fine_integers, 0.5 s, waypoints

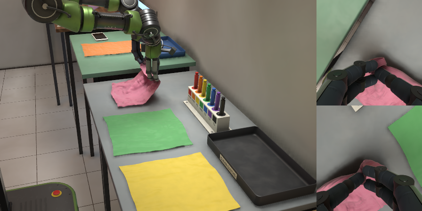R 577 -99 101, 1 0 -100, -51 -86 0, 0, tips 0 -16 144, 12 -1 145, -12 -2 144. L 581 102 101, 0 0 -100, 50 -87 0, 0, tips 0 17 143, 12 4 145, -12 6 143. Base. Camera 217 -1310 634, 26 85 -46, 95 -30 0
57682,-9888,10103,-30283,8331,-78,0,0,-1606,14358,1152,-134,14453,-1151,-232,14434,58078,10166,10051,30352,8057,30,0,0,1675,14305,1151,392,14453,-1152,602,14253,0,0,0

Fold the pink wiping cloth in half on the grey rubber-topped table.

54304,-9851,9178,-30282,8332,-79,0,0,-857,14049,1151,-739,14156,-1151,-821,14138,54785,10110,9177,30351,8055,36,0,0,1047,14055,1152,899,14165,-1151,686,14175,-3,15,3
